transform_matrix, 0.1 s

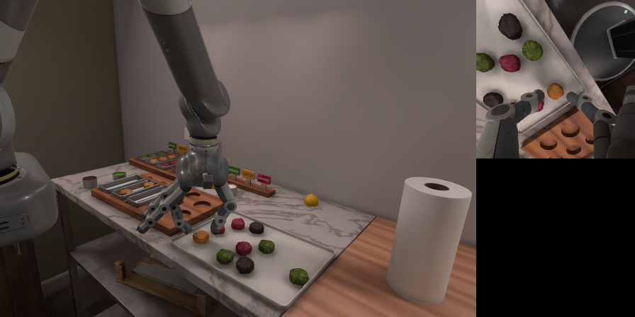R 434 -95 49, -2 2 -100, -86 51 3, 41, tips 0 -33 176, 30 124 157, 0 31 178, -30 124 157. Base. Camera 85 -621 392, 63 73 -28, 76 -65 3
matrix: -0.513 -0.858 -0.024 0.434 -0.858 0.513 0.018 -0.095 -0.003 0.030 -1.000 0.049; gripper: 0.041; thumb: 0.000 -0.033 0.176; index: 0.030 0.124 0.157; middle: 0.000 0.031 0.178; ring: -0.030 0.124 0.157
base: 0.000 0.000 0.000

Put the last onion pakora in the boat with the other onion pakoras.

matrix: -0.512 -0.858 -0.023 0.434 -0.859 0.512 0.017 -0.095 -0.003 0.028 -1.000 0.034; gripper: 0.042; index: 0.030 0.124 0.158; middle: 0.000 0.032 0.178; ring: -0.030 0.124 0.158
